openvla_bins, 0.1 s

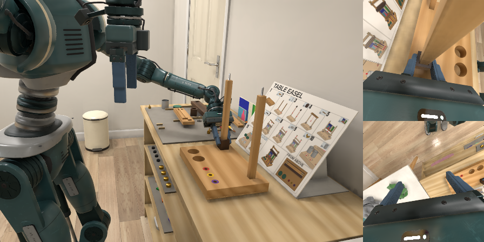R -110 -65 568, -4 94 33, 1 -33 94, 110. L 159 78 1077, 17 89 -42, -96 6 -27, 34. Base. Camera 483, 4 -94 -33

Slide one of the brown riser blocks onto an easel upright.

128 128 128 128 128 128 255 128 128 129 128 128 128 117 128 128 128
